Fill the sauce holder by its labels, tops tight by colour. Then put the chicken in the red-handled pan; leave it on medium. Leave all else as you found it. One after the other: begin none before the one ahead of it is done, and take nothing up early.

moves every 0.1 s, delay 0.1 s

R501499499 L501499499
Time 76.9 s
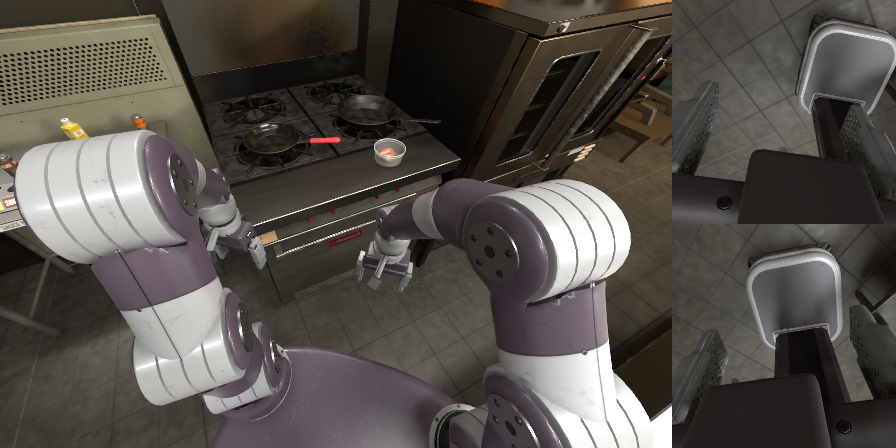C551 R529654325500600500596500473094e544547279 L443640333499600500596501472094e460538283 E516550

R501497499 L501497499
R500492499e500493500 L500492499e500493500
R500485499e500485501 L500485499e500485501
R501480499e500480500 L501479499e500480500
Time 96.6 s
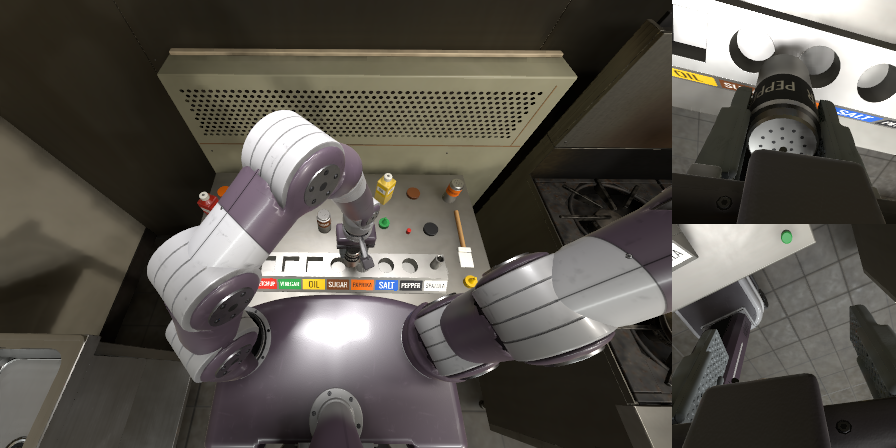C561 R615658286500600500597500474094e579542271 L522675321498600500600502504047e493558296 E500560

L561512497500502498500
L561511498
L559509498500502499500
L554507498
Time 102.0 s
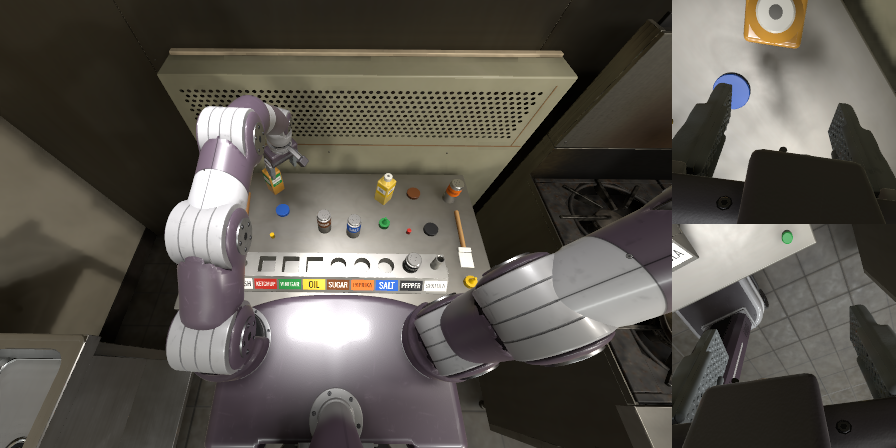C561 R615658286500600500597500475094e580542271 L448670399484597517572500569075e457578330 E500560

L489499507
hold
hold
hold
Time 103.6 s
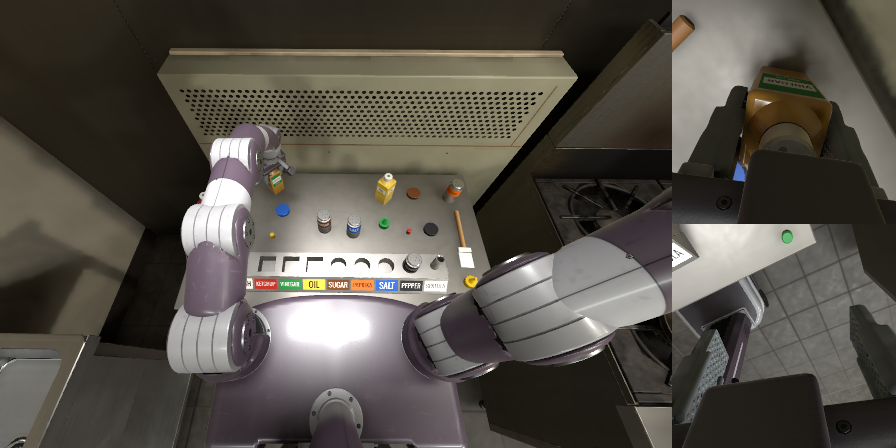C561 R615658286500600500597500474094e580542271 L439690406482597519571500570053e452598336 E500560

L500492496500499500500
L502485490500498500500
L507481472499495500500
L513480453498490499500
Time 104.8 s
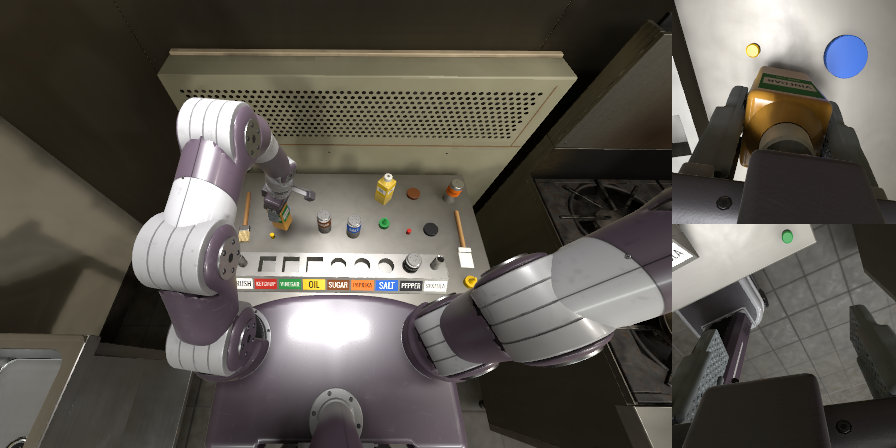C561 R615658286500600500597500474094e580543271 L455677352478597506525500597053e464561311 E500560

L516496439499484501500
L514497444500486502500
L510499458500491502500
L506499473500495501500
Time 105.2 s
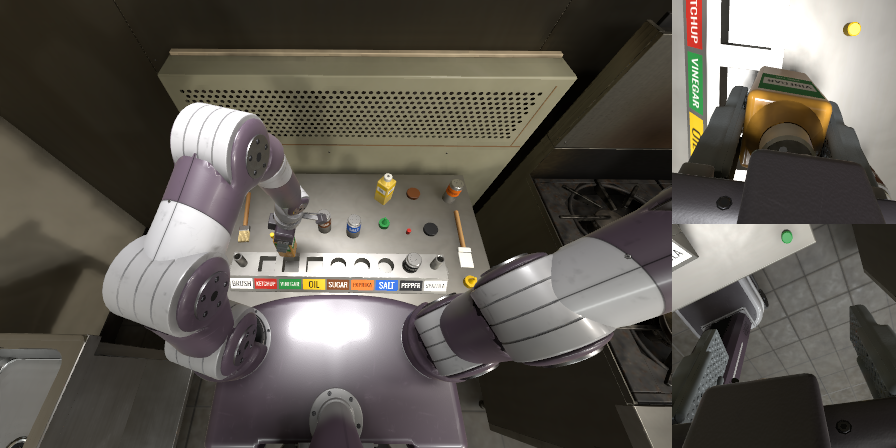C561 R615658286500600500597500474094e580543272 L462676327474597502504499600053e469557300 E500560

L502499487
hold
L499500499
hold
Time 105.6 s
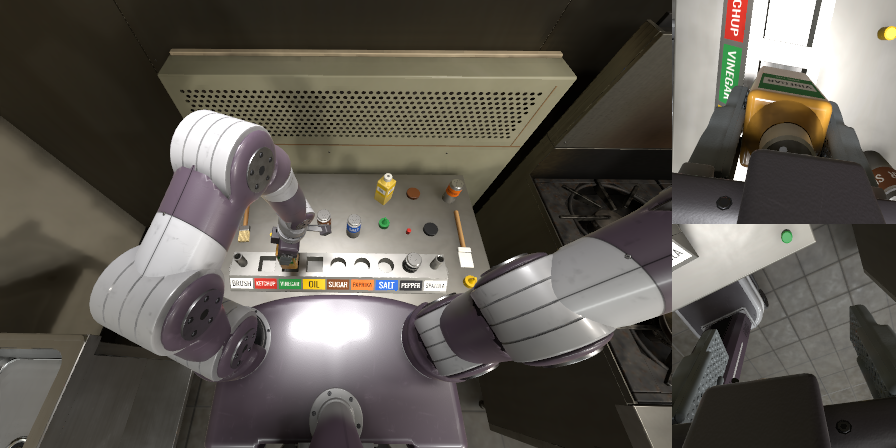C561 R615658286500600500597500475094e580543271 L463676322474597501501499600053e470556299 E500560

hold
L499502499
L499507499499500501500
L499511499
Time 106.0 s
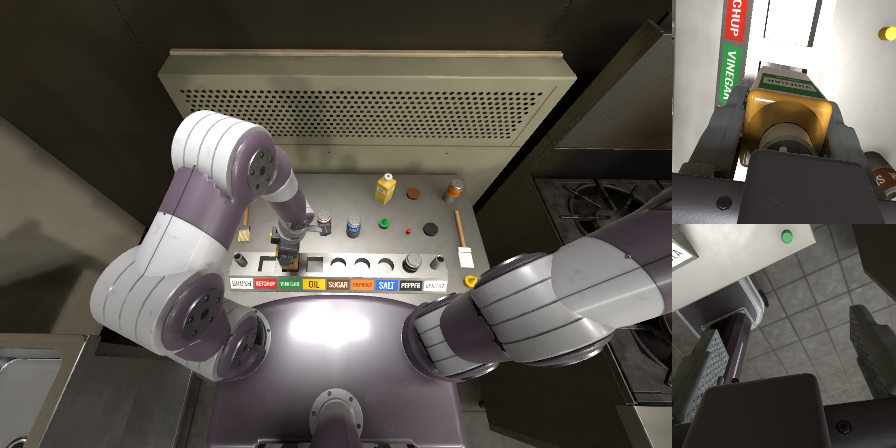C561 R615658286500600500597500474094e580543272 L463677322474596500501500600053e471558300 E500560

L500514499
L500519499
L499522499
L499518499
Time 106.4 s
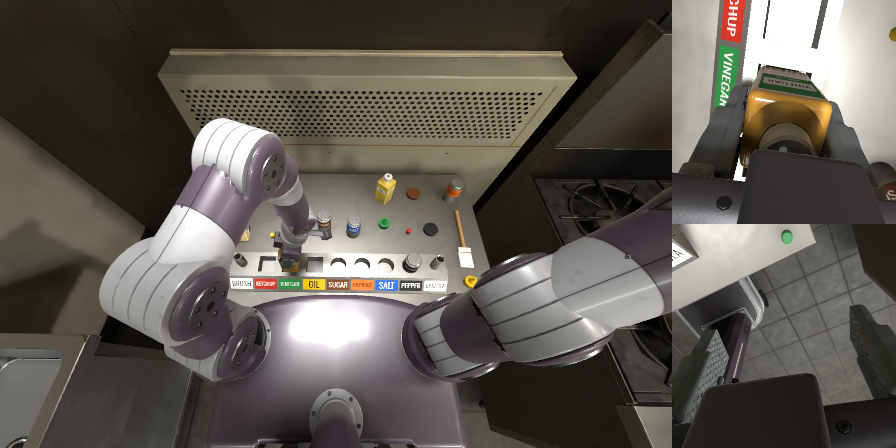C561 R615658286500600500597500474094e580543271 L464687322473596500501501600053e472565304 E500560

L499511499
hold
L499500499
hold
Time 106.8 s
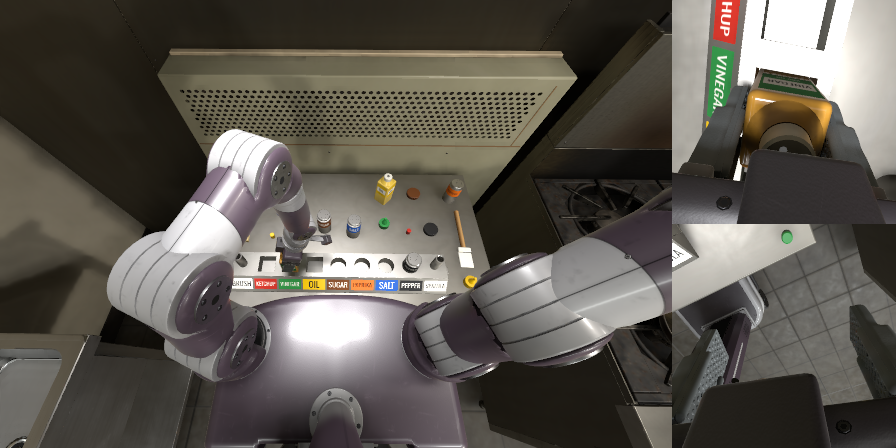C561 R615658286500600500597500474094e580543271 L463690322473596500501500600053e473568305 E500560

hold
L499501500500500500511
hold
hold
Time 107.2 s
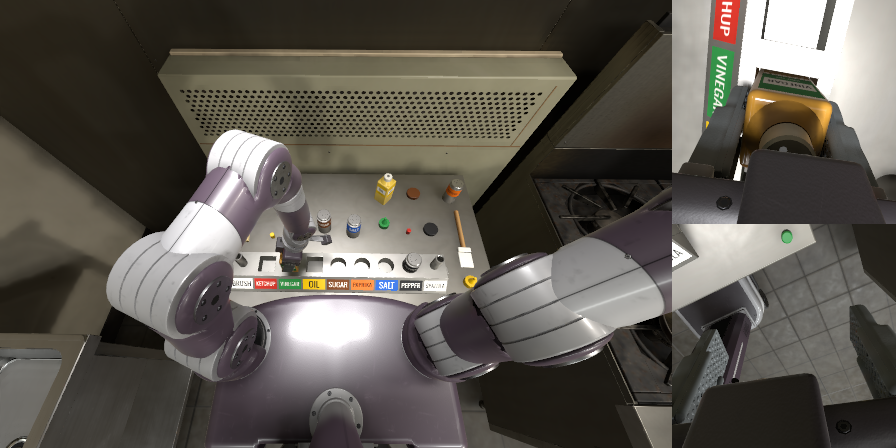C561 R615658286500600500597500474094e580543272 L463690322473596500501500600064e473568305 E500560

L499497499
L499490499
L499483499
L499474500
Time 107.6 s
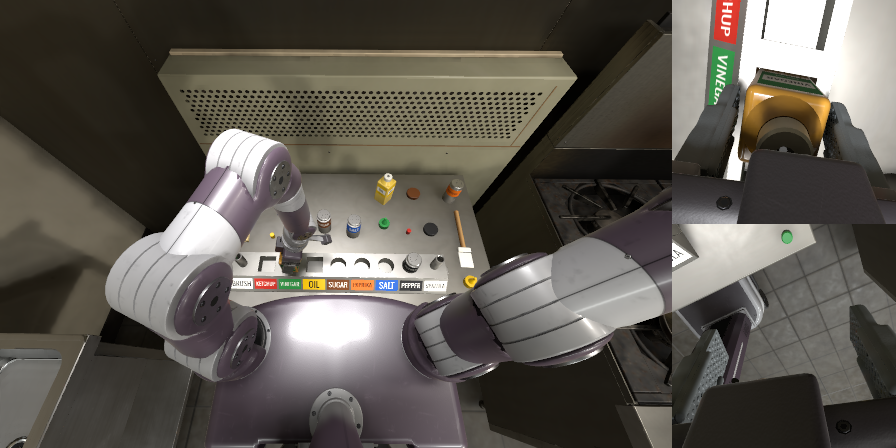C561 R615658286500600500597500474094e580543271 L464686322473596500501500600064e472565303 E500560

L497468501500500499500
L488465507498501494500
L478466516495503489511
L467475525496505485500
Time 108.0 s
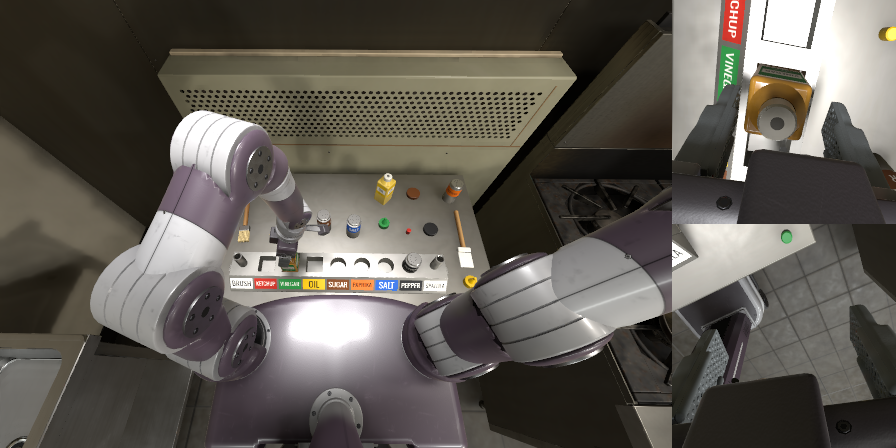C561 R615659286500600500597500475094e579543272 L460673325479598499502502600064e463552300 E500560

L459485531497506483500
L454492534499507487500
L452497535501508493500
L451500534501508497500
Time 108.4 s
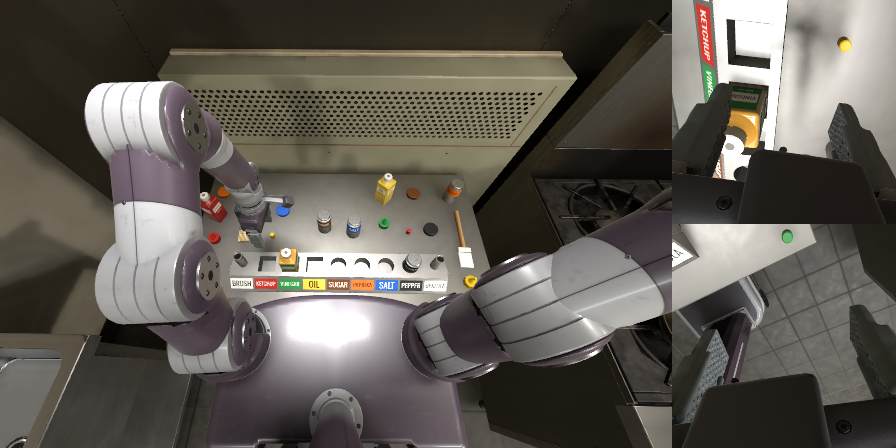C561 R615658286500600500597500475094e580543271 L443667338500600496513504599075e446551305 E500560

L451501533501509500500
L450503534502509501500
L450504534502509501500
L450504534502508501500
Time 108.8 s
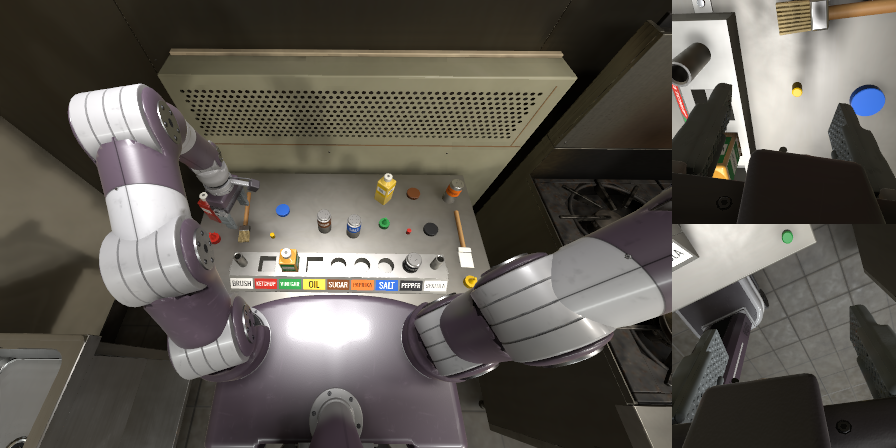C561 R615658286500600500597500475094e580543271 L421668352501600498526502597075e434559313 E500560

L450504534502507501500
L451504532501506501500
L455504529501505501500
L467503521502504501500
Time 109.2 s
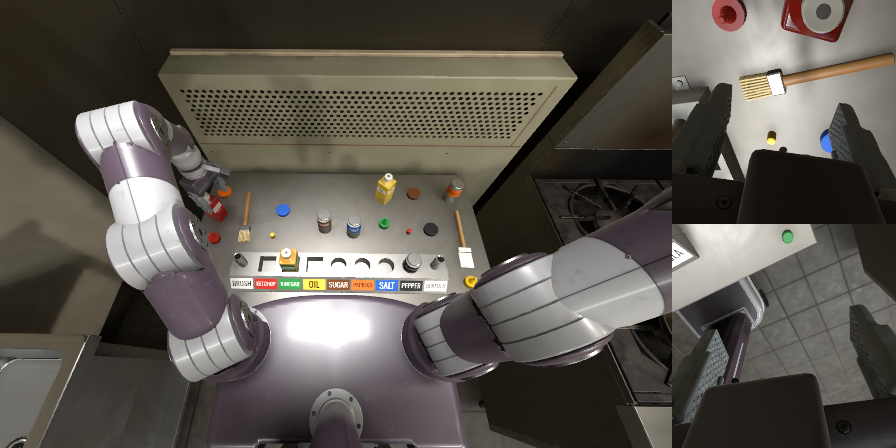C561 R615658286500600500597500475094e580543271 L398670368501600498536501593075e424572320 E500560

L479501513
L490499506501501501500
hold
hold
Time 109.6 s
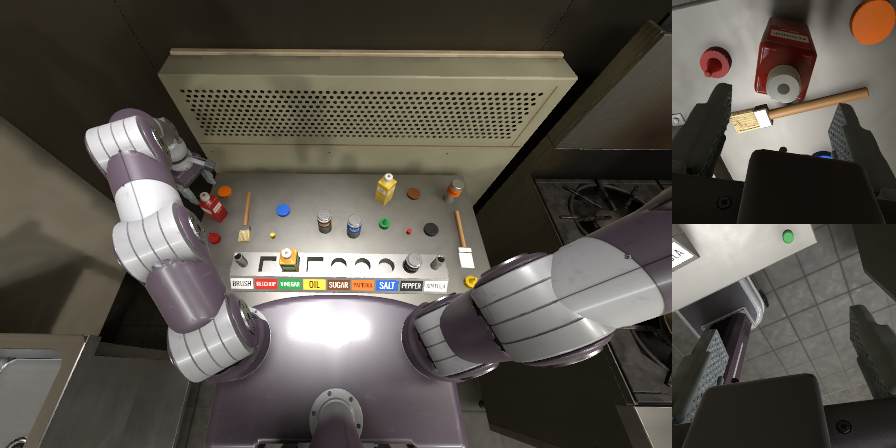C561 R615658286500600500597500475094e580543271 L392670372501600499538500592075e421576321 E500560

hold
L498507499
L497516499
L497524499
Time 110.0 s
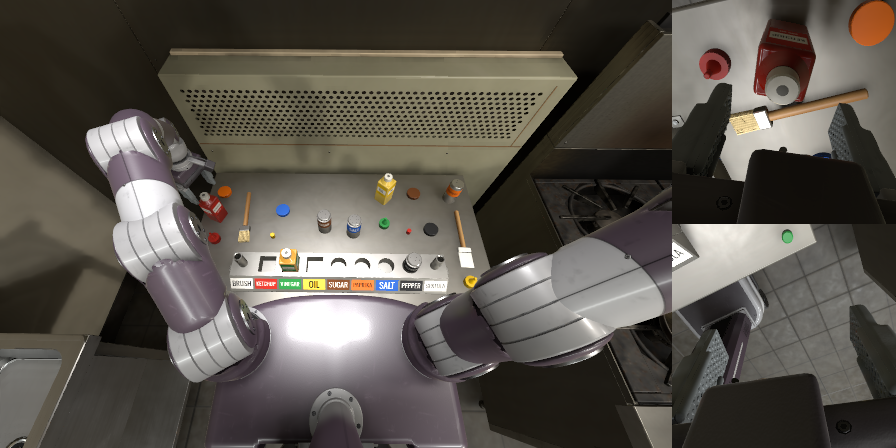C561 R615658286500600500597500474094e580543271 L392674372500600500538500592075e420579322 E500560

L497530499
L497531499
L497528500
L498520500
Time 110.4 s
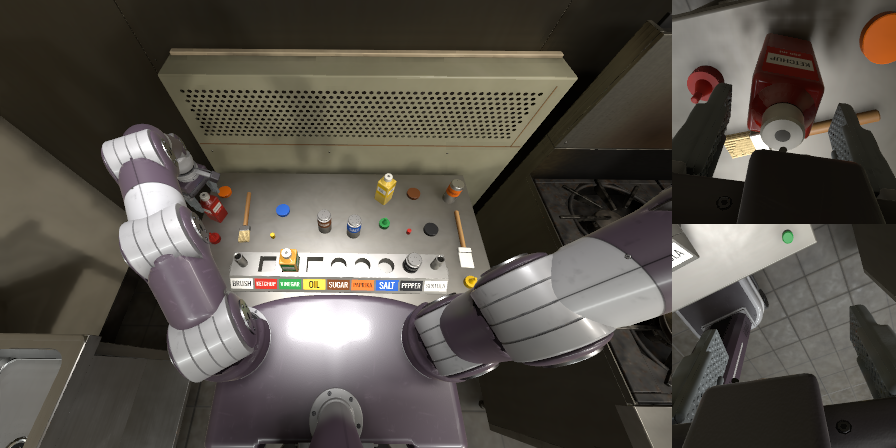C561 R615658286500600500597500475094e580543271 L390687372500600499538500592075e418588325 E500560

L499513499501501501473
hold
hold
L500499499
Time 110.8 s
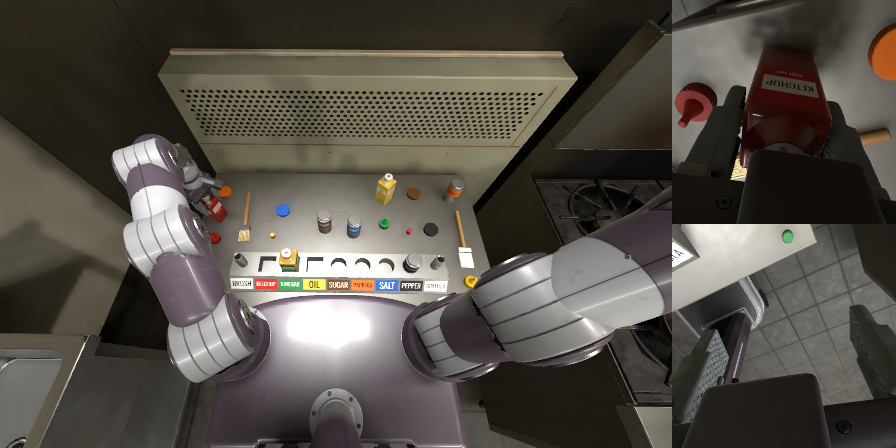C561 R615658286500600500597500474094e580543271 L390691372500600500539500592053e418591325 E500560

L500498499
L501491499
L503482497500499500500
L516475489500497500500
L531471479500495500500
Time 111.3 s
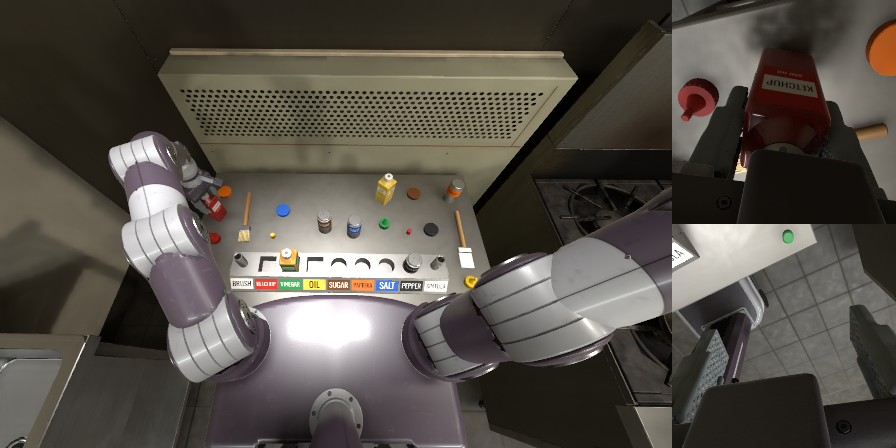C561 R615658286500600500597500474094e581543271 L392686371500600500538500592053e420583323 E500560

L541473472500493500500
L546478468499492499500
L547484466499491499500
L546487465499490499500
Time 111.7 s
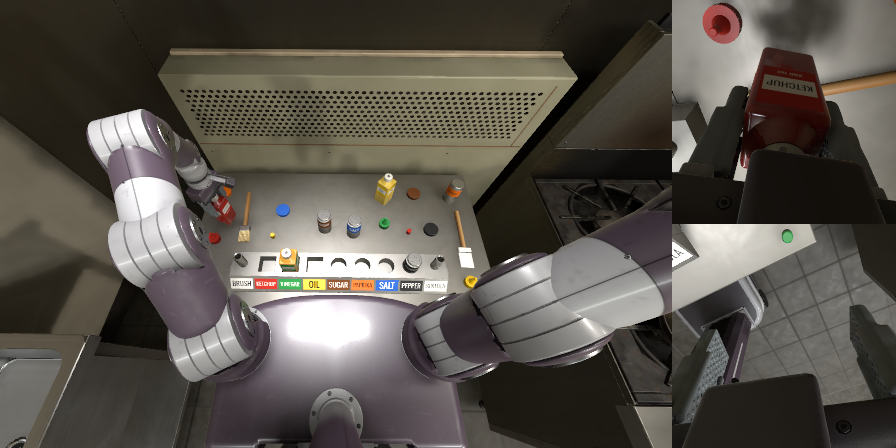C561 R615658286500600500597500474094e580543271 L410677360499600501528499596053e430566316 E500560

L545489463499490499500
L545491461499490499500
L544495459500490500500
L541498457500490500500
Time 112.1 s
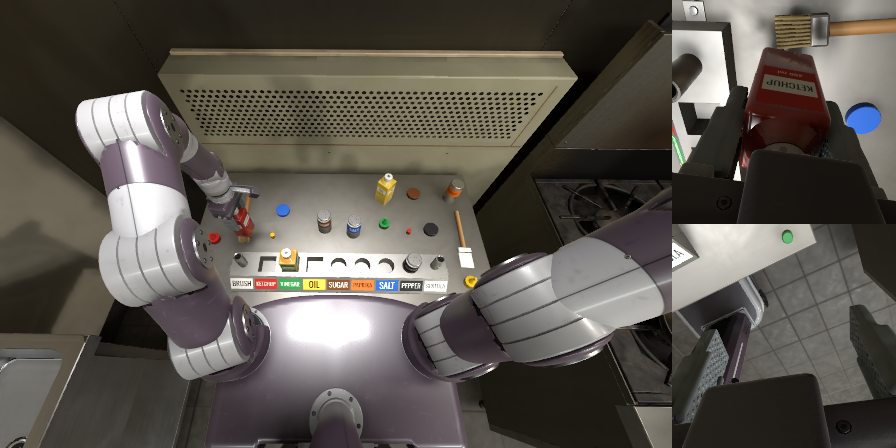C561 R615658286500600500597500474094e580543271 L430673344499600501513499599053e442556308 E500560

L535502455499492499500
L527506457499494499500
Re499500500 L516507467499496499500e508497498
L507506478499498500500e503501501
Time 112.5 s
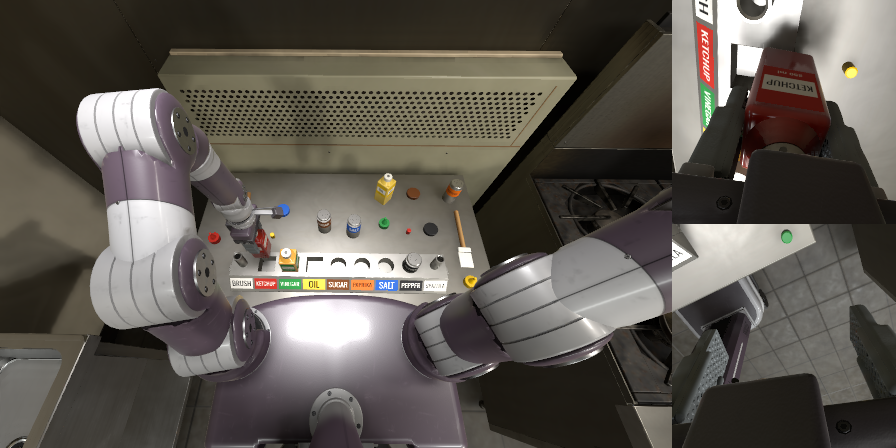C561 R615658286500600500597500474094e580543271 L444675326500600501502499600053e448552304 E500560

L502504489e501502500
Le500501499
L500498499500499499500
hold
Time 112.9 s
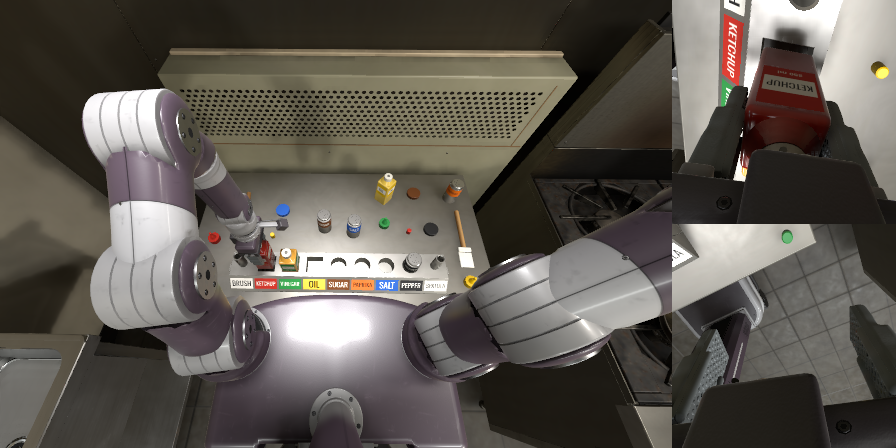C561 R615658286500600500597500474094e579543271 L445676322500600500500500600053e448552303 E500560

L499499499500500500500
hold
hold
L500501500500501501500
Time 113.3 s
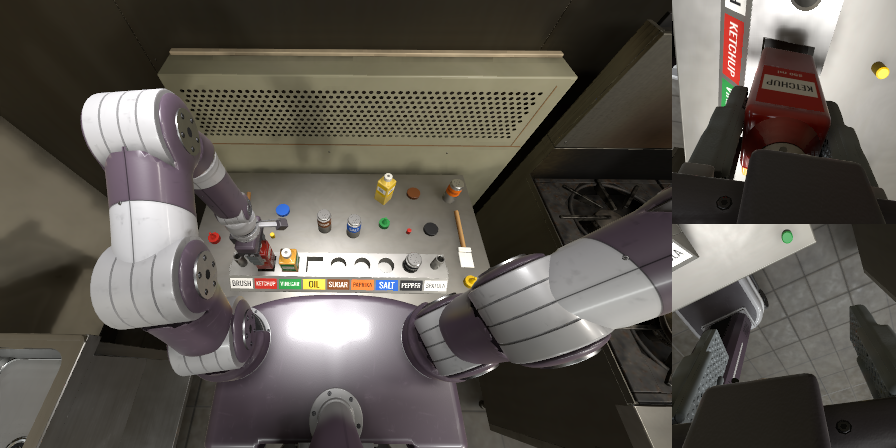C561 R615658286500600500597500474094e579543271 L445677322500600500500500600053e448552304 E500560

L500505499
L499509499500500501500
L499513499
L499518499
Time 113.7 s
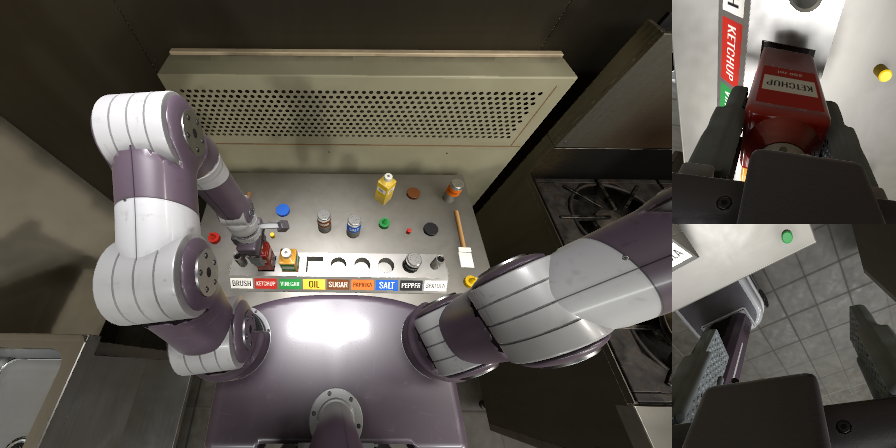C561 R615658286500600500597500474094e579543271 L445681322498600500501500600053e448556307 E500560

L499522499
L500518499
L500511499
L500504499
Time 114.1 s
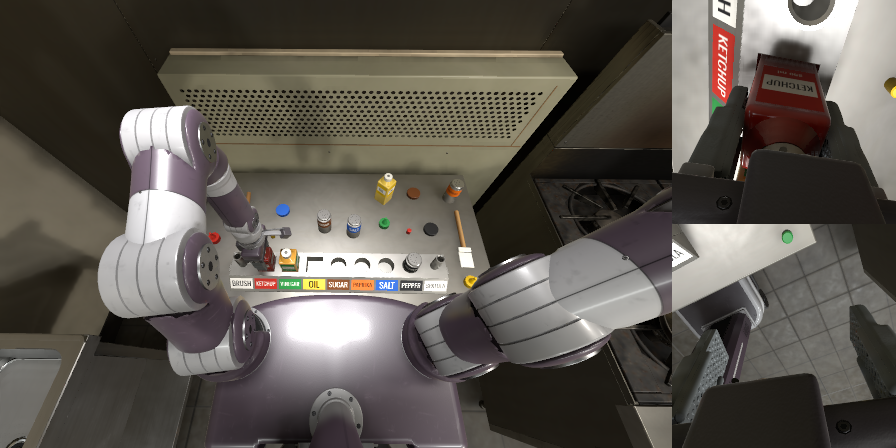C561 R615658286500600500597500474094e579543271 L445689322499600500501500600053e448564310 E500560

hold
hold
L499500499500500500511
hold
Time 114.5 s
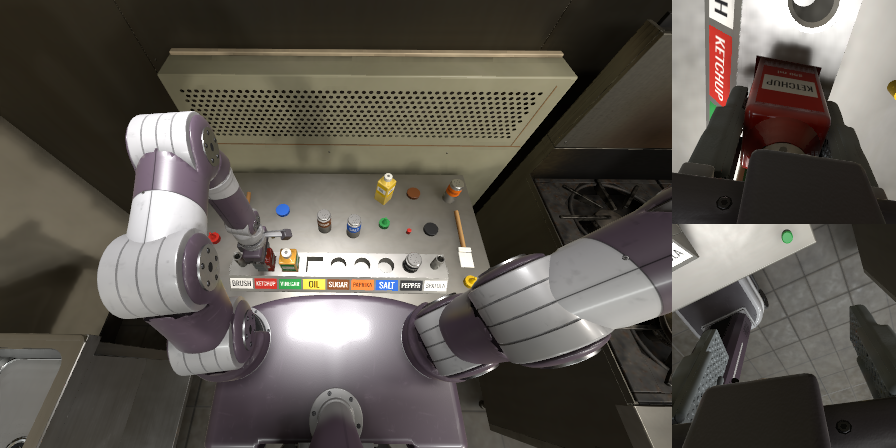C561 R615658286500600500597500474094e579543271 L445690322498600500501500600064e448564310 E500560

hold
L500497499
L500491499
L499484500
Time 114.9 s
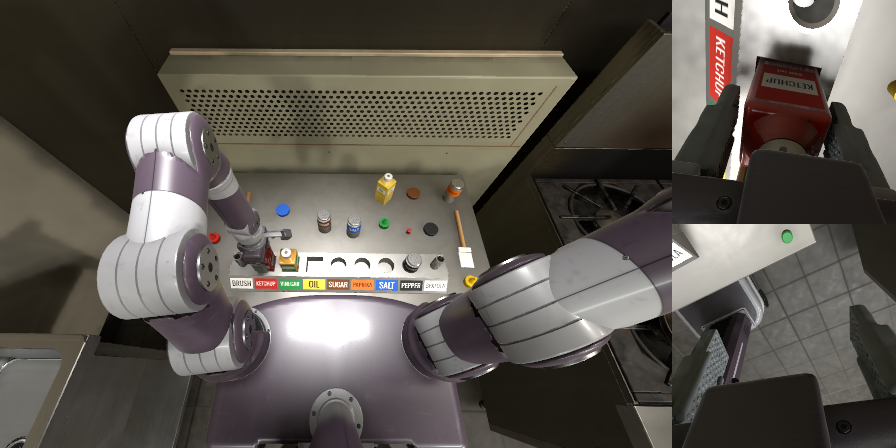C561 R615658286500600500597500474094e579543271 L445688322498600500501500600064e448563310 E500560

L499476499
Re499500500 L497472501e499474490
L483475509
Re503498501 L467483517500499499496e490492496
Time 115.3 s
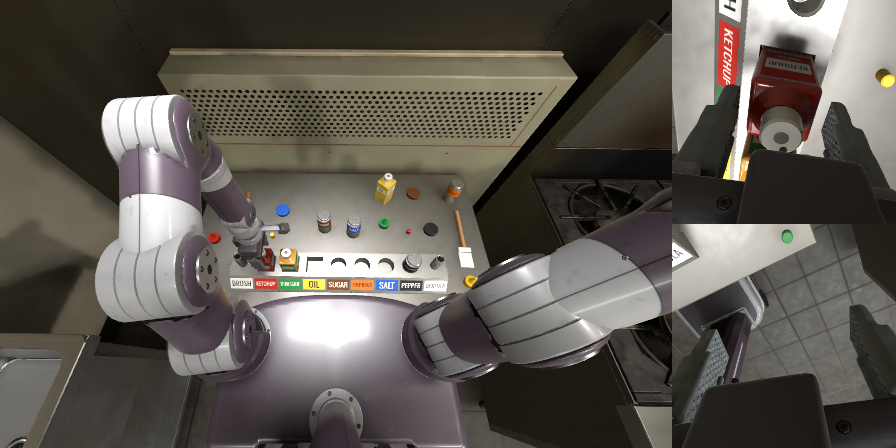C561 R615659286500600500597500474094e579543271 L444679323498600500501500600064e446554306 E500560

L457492523500498498500
L452499526500498498500
L450507527500498500500
L451512526500497501500
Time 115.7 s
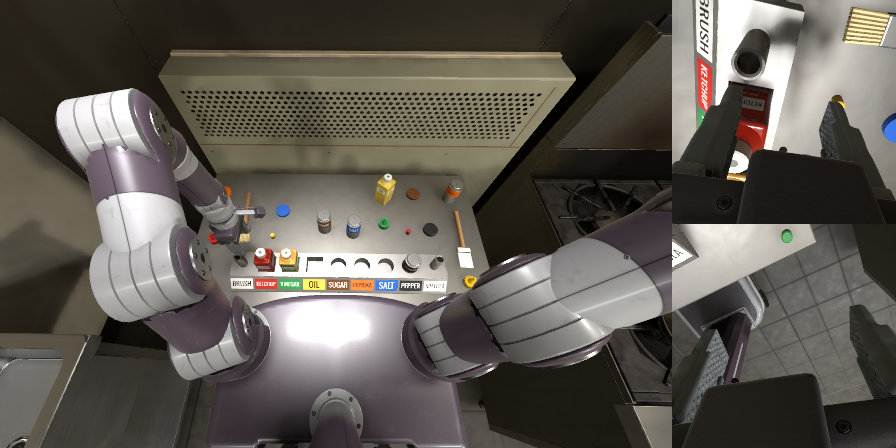C561 R615659286500600500597500475094e580543271 L422677334501600500498500600060e434557308 E500560

L453517525501497501500
L455521524501498501500
L458525522501498501500
L463526519501498501500
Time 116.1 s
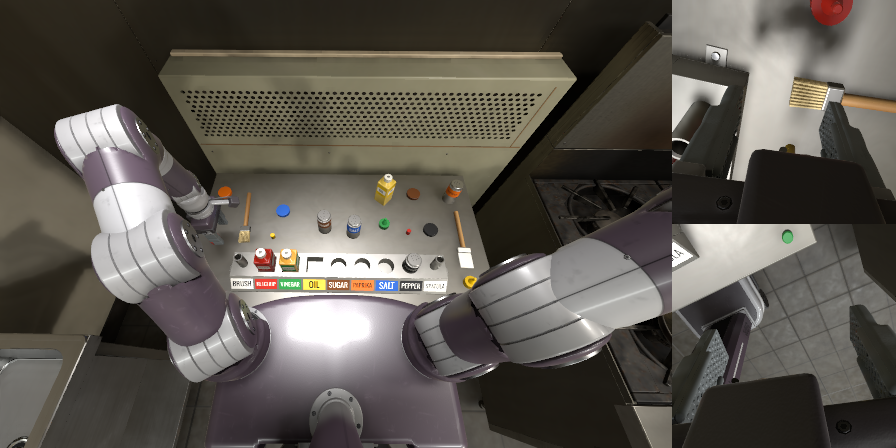C561 R615659286500600500597500475094e580543271 L403686345501600500494500600060e421570314 E500560

L473520513
L485514507
L493507503
hold
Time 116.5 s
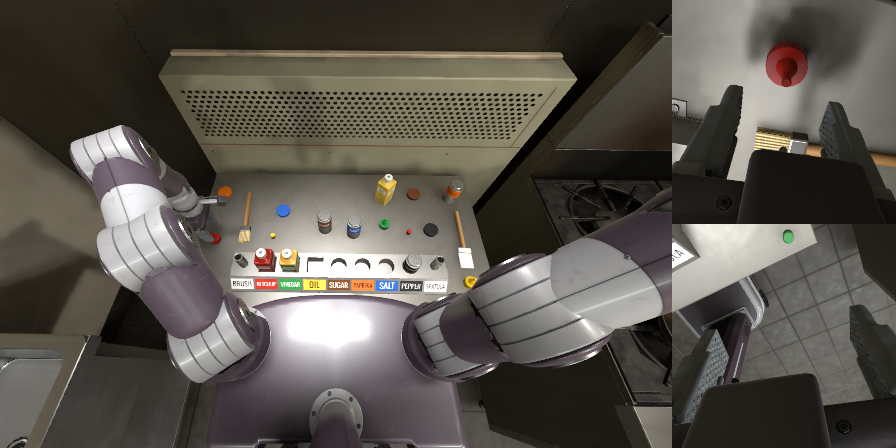C561 R615659286500600500597500474094e581543271 L395693349501600500493500600060e417578317 E500560

hold
hold
L499508498500499500500
L497517497
